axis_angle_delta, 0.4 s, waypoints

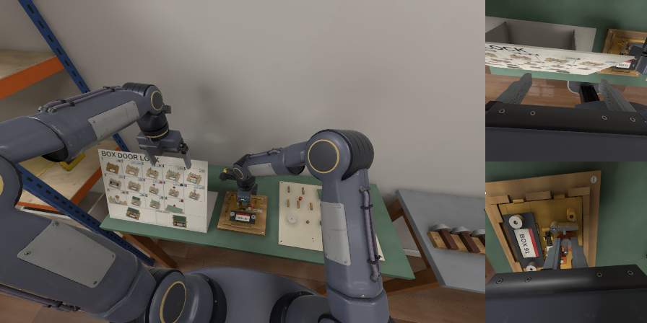R 439 57 908, 0 0 -100, 100 -1 0, 15. L 404 300 1152, 0 0 -100, 0 -100 0, 110. Base. Camera 51 13 1590, 66 10 -74, 14 -99 0

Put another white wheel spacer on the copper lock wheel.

right position: 0.0 0.0 -0.1; rotation: -0.92 -0.36 0.16 0.1; gripper: 3.0
left position: 0.0 0.0 0.0; rotation: 0.66 -0.75 0.04 0.1
base: 0.0 0.0 0.0
